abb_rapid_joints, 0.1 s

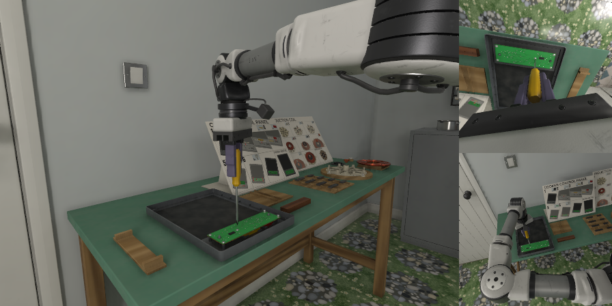R joints -59 97 86 104 82 92 139, 730 58 166, 0 0 -100, 8 100 0, 19. Torso joints 606. Base. Camera 529 595 299, 36 -92 -16, -93 -37 -2
MoveAbsJ [-59.2,96.9,86.1,104.1,82.1,92.2,139.4], vmax, fine, tool0;
g_MoveTo 18.7;
Set_torso [605.7];
Set_base [0.0,0.0,0.0];

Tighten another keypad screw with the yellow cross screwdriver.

MoveAbsJ [-59.5,98.5,86.6,104.0,80.7,91.2,113.8], vmax, fine, tool0;
g_MoveTo 9.3;
Set_base [-0.2,0.1,0.0];
